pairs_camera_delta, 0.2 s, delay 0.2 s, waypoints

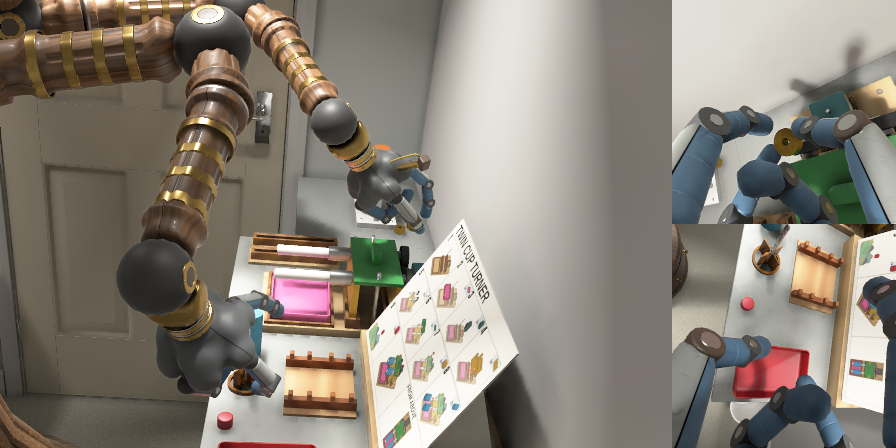R -135 208 1047, 20 54 82, 87 28 -40, 45, tips 0 -32 179, 109 0 179, 0 32 179, 26 0 113. L 150 -7 1514, 55 62 57, 34 46 -82, 23, tips 0 24 179, 29 0 178, -1 -18 179, 26 0 114. Base. Camera 826, 9 -90 -43

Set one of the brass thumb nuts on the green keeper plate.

R: position x=+0 y=+1 z=-1 grip=+1 thumb thumb_x=+0 thumb_y=+0 thumb_z=+0 index index_x=+0 index_y=+0 index_z=+0 middle middle_x=+0 middle_y=+0 middle_z=+0 ring ring_x=+0 ring_y=+0 ring_z=+0 | L: position x=-41 y=+33 z=-71 rotation rx=+2.7 ry=-15.1 rz=-6.9 grip=-16 thumb thumb_x=+0 thumb_y=-16 thumb_z=-9 index index_x=+0 index_y=+0 index_z=+0 middle middle_x=+1 middle_y=+12 middle_z=-6 ring ring_x=+0 ring_y=+0 ring_z=+1 | base forward=+0 left=+0 turn_left=+0.0
